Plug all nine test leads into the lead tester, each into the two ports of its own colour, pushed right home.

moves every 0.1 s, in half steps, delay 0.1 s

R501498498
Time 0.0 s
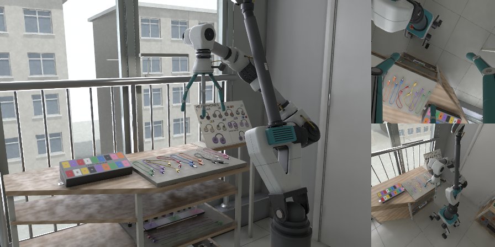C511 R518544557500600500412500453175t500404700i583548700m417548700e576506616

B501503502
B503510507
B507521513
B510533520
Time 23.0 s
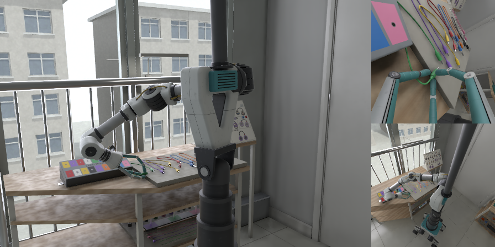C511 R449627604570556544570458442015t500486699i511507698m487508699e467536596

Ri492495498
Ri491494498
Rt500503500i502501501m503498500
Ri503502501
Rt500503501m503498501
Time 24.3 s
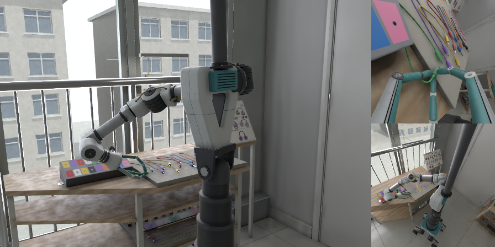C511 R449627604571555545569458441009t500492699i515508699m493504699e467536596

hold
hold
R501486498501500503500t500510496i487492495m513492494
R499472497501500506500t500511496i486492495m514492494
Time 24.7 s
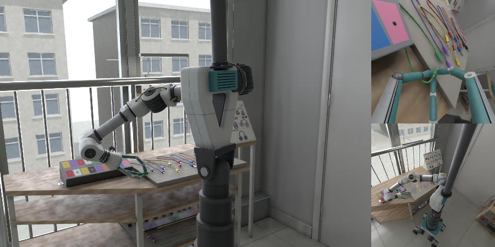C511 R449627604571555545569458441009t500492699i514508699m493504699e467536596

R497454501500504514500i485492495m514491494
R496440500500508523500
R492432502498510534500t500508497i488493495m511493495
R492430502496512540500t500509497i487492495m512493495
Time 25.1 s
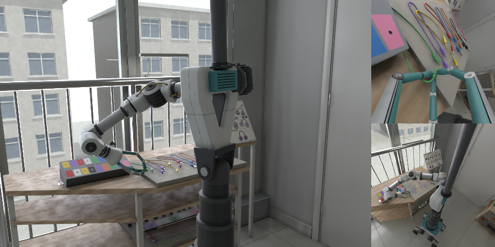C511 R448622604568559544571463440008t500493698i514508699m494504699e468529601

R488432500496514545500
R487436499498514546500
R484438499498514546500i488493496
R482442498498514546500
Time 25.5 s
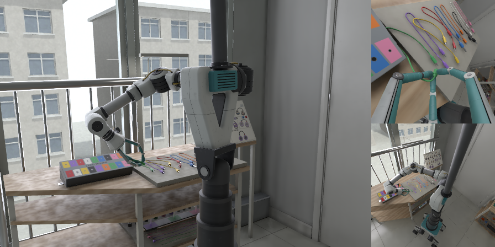C511 R445612605554575538574479436006t500493698i514508699m494503699e474514614

R481444500498516546500
R479448499497516547500
R477450500497514547500t500509497i487492495m512493495
R474454500498514546500m513493495
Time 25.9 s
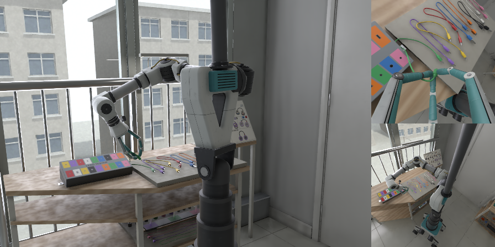C511 R441604605536587533571498430006t500493698i514508699m494503699e483503624

R474458500498514546500i486492495
R474462500498514546500t500510496m513493494
R474466500498514546500i485491494m514493494
R474470500498512546500
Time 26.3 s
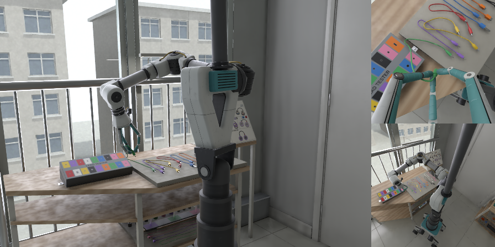C511 R435598605514594530564514425006t500494698i514508699m494502699e492496631

R471474501498512546500t500510496
R471478501497514547500i484491494m515492494
R473484502497514547500t500511496m515492493
R473490502497514547500i483490493
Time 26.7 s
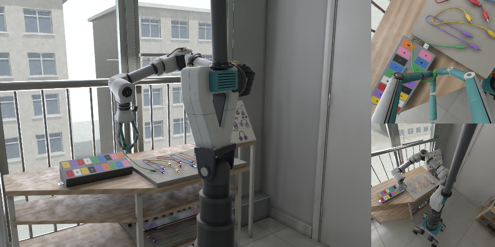C511 R429594605491596528553528420006t500494698i514508699m495502699e500492636

R475496503498512546500
R474502505498512546500t500512496m516492493e534502521
R474510505499512544500
R470518507498512541500
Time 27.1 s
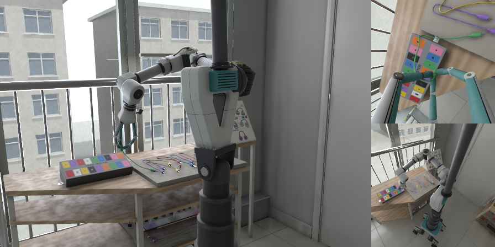C511 R423593606469591528537539416006t500494698i514508699m495502699e506492641

R466534509499510532500
R463548515498506522500
R466554517499504513500
R473550514
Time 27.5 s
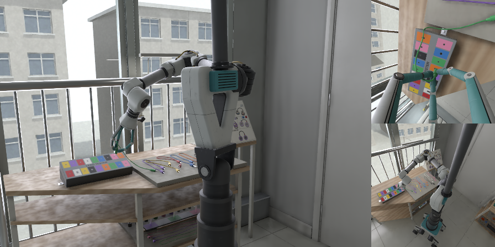C511 R417597608453583529524544413006t500494698i514508699m495503699e507496642

R484538511e491528499
R492526505e492512497
R496512502e497508498
hold
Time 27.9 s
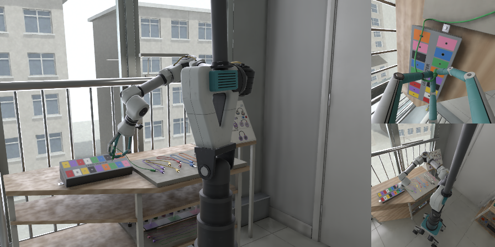C511 R413605611451582529522544413006t500494698i514508699m495503699e505501642

hold
hold
hold
hold
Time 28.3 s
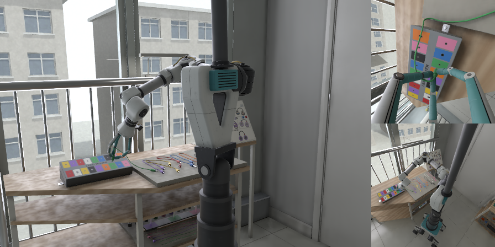C511 R413605611451582529522544413006t500494698i514508699m495503699e505502642

R497502498501502491500
R493508500500504481500
R487514502498508473500
R486516503497508470500
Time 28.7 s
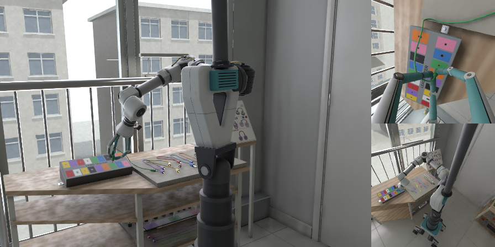C511 R412606611456585530523543413006t500494698i514508699m495503699e504502641

R490516501
R494514501
R499512502
R499512502
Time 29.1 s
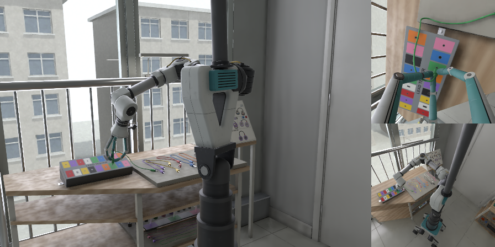C511 R411610612467589530525539412006t500494698i514508699m495503699e498503638

R498510503
R499508502
hold
hold
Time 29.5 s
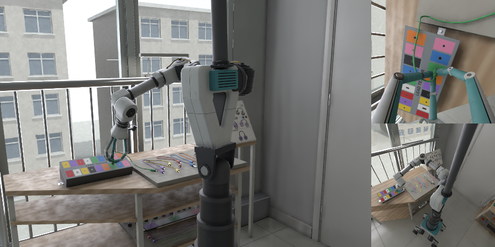C511 R411611612467589530525539412006t500494698i514508699m495503699e498504638

hold
R500504500
R501506503
R501508503
R501508503
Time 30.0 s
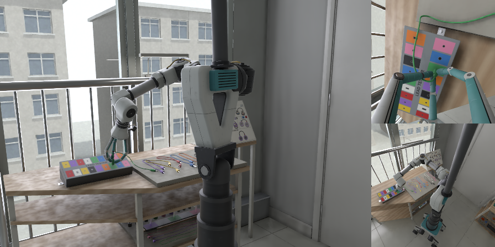C511 R411612613467589530525539412006t500494698i514508699m495502699e498505638

hold
R500504500
hold
hold
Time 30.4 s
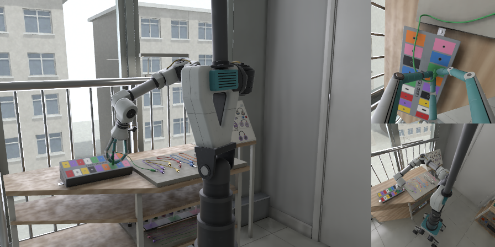C511 R411612613466589530525539412006t500494698i514508699m495502699e498505638

hold
R500506500
R499508502
R499510502
R501510503
R501510503
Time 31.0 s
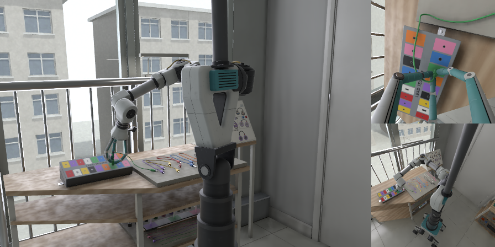C511 R411613613466589530525539412006t500494698i513508699m494502699e498506638

hold
hold
R502512501
hold
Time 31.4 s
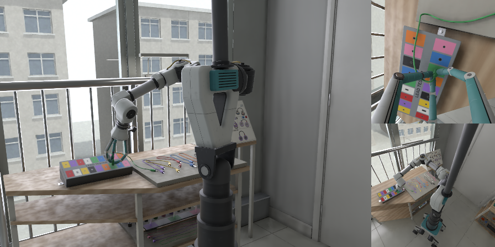C511 R411613613466589530525539412005t500494698i513508699m494502699e498506638

R502514501
hold
hold
R499508502
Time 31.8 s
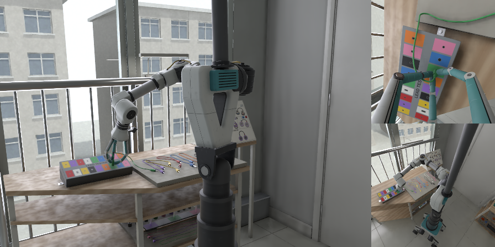C511 R411614613466589530525539412005t500494698i513508699m494502699e498506638

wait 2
R501502498
R500498496t500511496
R500496496t500506497i488492496m510496495
Rt500496500i496497499m499502499
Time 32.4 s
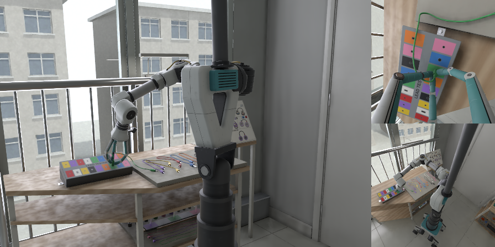C511 R411614613466589530525539412005t500494698i513508699m494502699e498506638

Rt500489501i501500501m491507501
Rt500489501i502501500m491507501
Rt500491501m492506501
Rt500495501i502500500m497502500
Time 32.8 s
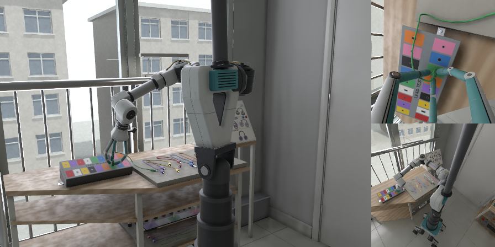C511 R411613613467589530525539412019t500484699i514509699m487507699e498506638

R501494498i500500501e502492501
R502492497
R500488496500500496500i499500500m501500500
R499484494499502490500
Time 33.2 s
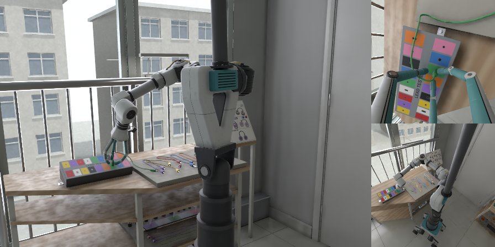C511 R411613613467589530525539412025t500480700i516509700m484509699e498505638

R497476493496504481500t500501500
R496466491492508471500
R497456489489508465500
R500444486488510462500t500498500i502501500m498501500
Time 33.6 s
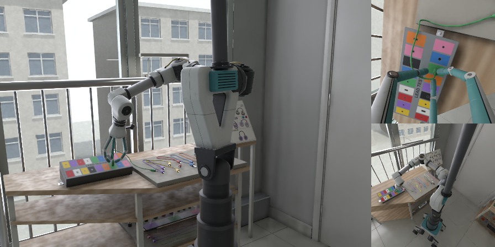C511 R411610613475592529527535410023t500481700i515509700m485509699e496504636

R508430484485510463500
R518416486484510464500
R530410493480512464500
R543414503477512465500t500501500
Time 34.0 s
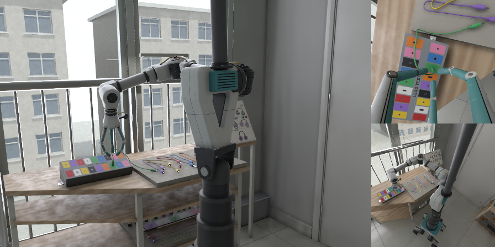C511 R414600610497597523528523407027t500479700i517510700m483510699e492502632

R553428514476514464500
R562444522474514465500
R568462531476516464500
R572480535476516464500
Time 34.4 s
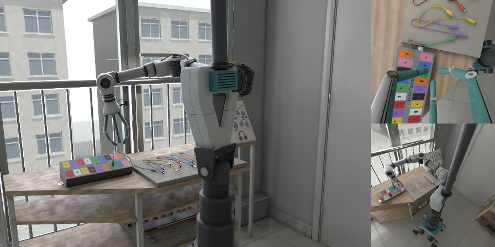C511 R423588611518598509523505403027t500480700i517510700m483510699e493500633

R573498541474514463500
R572514543474514463500
R569532541474514463500
R564546537476514464500
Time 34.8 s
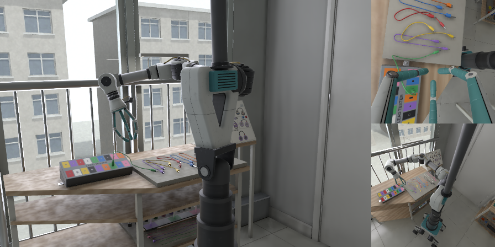C511 R436586617537592493514487402027t500480700i517510700m483510699e496504636

R555558532478514467500
R547564527482512472500
R536562518487508480500
R525554509491504488500
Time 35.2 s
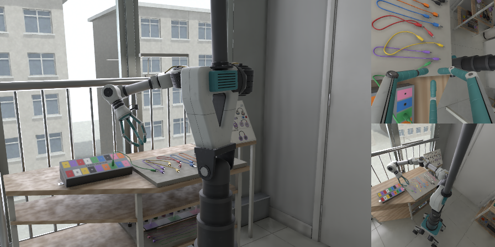C511 R446594622553582478503472404027t500480700i517510700m483510699e496515637

R516540501
R509526496
R504512498
hold
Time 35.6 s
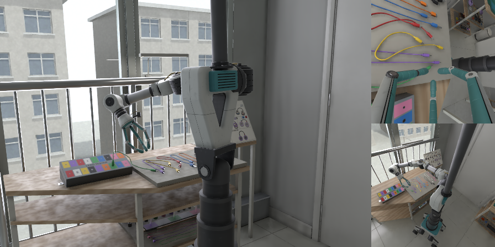C511 R450602623557578473499468405027t500480700i517510700m483510699e495521636

hold
hold
hold
R507508493501502498500
R515522488501506498500
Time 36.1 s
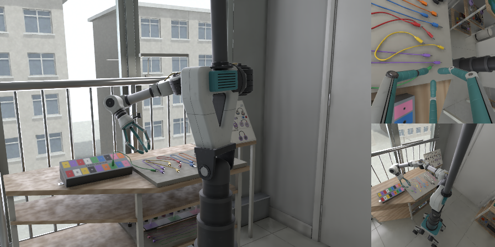C511 R450603624557578473499468405027t500480700i517510700m483510699e495522636

R523546481501510498500
R529562480500512500500
R529568480500510500500
R522564483500508500500
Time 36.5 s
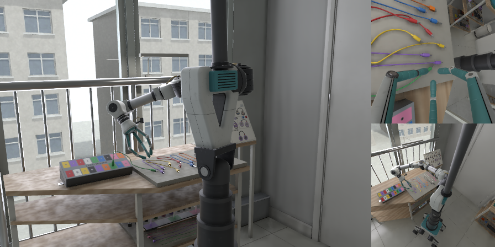C511 R454610621556577471494469405027t500480700i517510700m483510699e497525638

R515546488
R509530494
hold
R502504497
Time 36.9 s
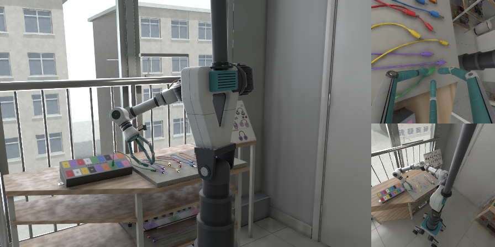C511 R456618620556577469492468405027t500480700i517510700m483510699e500530638

hold
R500498496
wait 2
R503506495495500492500
R507514493491500485500
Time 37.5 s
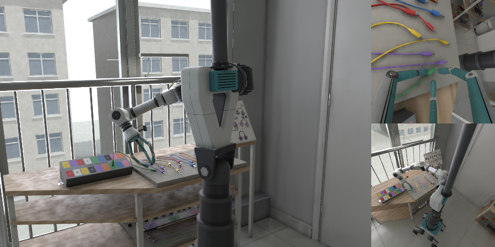C511 R456619620555577469492468405027t500480700i517510700m483510699e500530638

R511524490488500481500
R511528490490500482500
R510528492
R509524494
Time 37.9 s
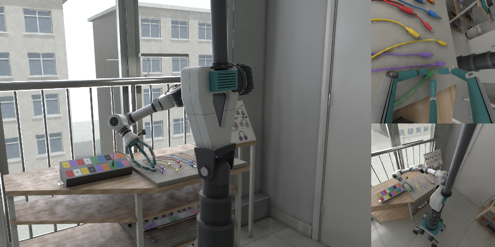C511 R458622618563570465488464408027t500480700i517510700m483510699e495536634

hold
hold
hold
Rt500502500i498498500m502499500
Rt500504500i496497500m506496500
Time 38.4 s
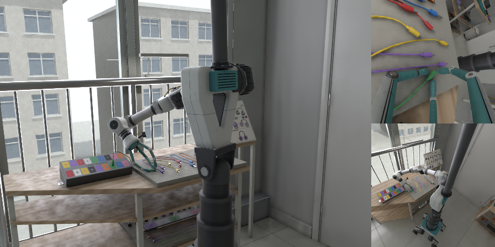C511 R459624618564568465488464408026t500481699i517510700m483510699e494538632

Rt500504500i496497500m508495500
Rt500504500i495498500m504498500
Rt500504500i495498500m503498500
Rt500501500i498499500
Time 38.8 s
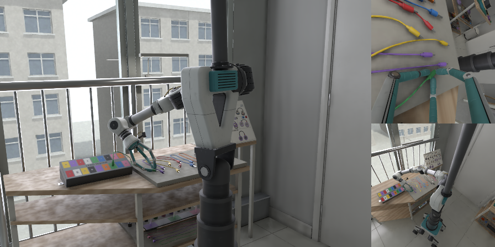C511 R459625618564569465488464408014t500485699i512507700m489507699e494539632

R500498496t500502499i496498498m506496498
hold
Rt500504499i496498499m506495498
Rm503495499
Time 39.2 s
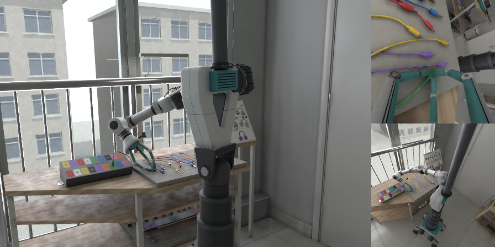C511 R459625618564569465488464408009t500486699i507505698m492506699e494539632

hold
hold
R499494494500496500500
R498490492500490500500
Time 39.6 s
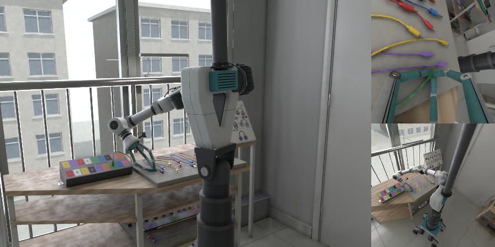C511 R459625618564569464488464408008t500486699i506504698m492506699e494539632

R494484487500480500500
R492482483500470500500
R488482478500462500500
R488484474501456498500m503494498
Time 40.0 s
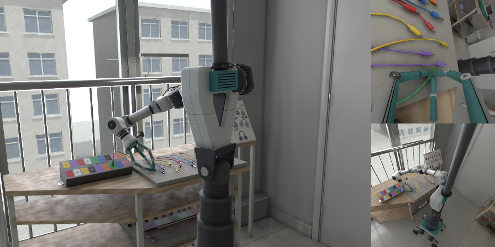C511 R458623617567569472499463407007t500486699i506504698m492506699e490536629

R485486472501454498500
R484486469500452500500
R483490466502452501500e459476463
R483492466502452501500e459476463
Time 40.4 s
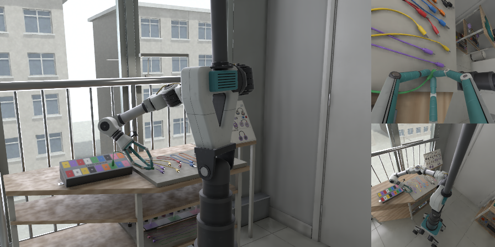C511 R456621614572568488519463409007t500486699i505504698m492506699e486534625

R484494464502452501500
R483496466500454500500
R485498467500454500500
R485500467500452500500
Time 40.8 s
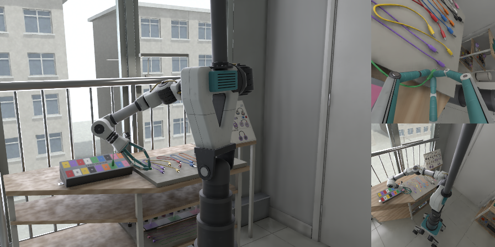C511 R453620610572569508543464417007t500486699i505504698m492506699e480530620

R490502468500452500500
R490504470500454500500
R493508474500458500500
R495510478500462500500
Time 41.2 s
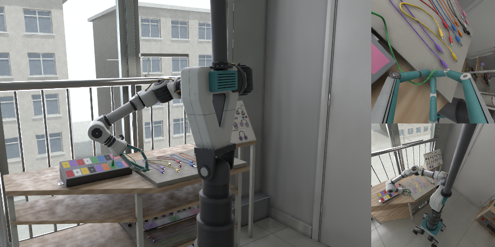C511 R451621607568569527564464432007t500486699i505504698m491506699e475528614

R497510482500472500500
R497508489
R500504493500492500500
hold
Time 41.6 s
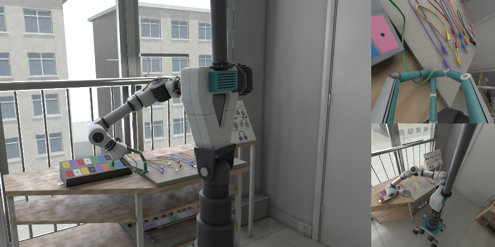C511 R450622605562568538574464444007t500486699i505504698m491506699e473526611

R500500496
R499498497
hold
hold
R499506497t500505498m502494498
